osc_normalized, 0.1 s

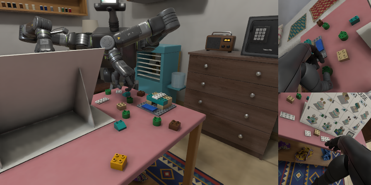R 465 -255 149, 0 0 -100, 90 44 0, 96, tips 15 -12 123, 21 106 124, 4 106 125, -13 107 122, -28 104 102. L 544 107 62, 0 0 -100, -62 -79 0, 14, tips 17 -26 107, 18 -67 108, 6 -44 74, -10 -41 66, -21 -39 60. Base. Camera 1223 197 317, -93 -3 -36, -3 100 0

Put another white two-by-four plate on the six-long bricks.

[-0.002, 0.000, 0.001, 0.000, 0.000, 0.000, -1.00, 0.000, 0.000, 0.000, 0.000, 0.000, 0.000, 0.000, 0.000, 0.000, 0.000, 0.000, 0.000, 0.000, 0.000, 0.000, -0.016, -0.146, -0.020, -0.001, 0.000, 0.018, 0.71, 0.000, 0.000, 0.000, 0.000, 0.000, 0.000, 0.000, 0.000, 0.000, 0.000, 0.000, 0.000, 0.000, 0.000, 0.000, 0.000, 0.000, 0.000]
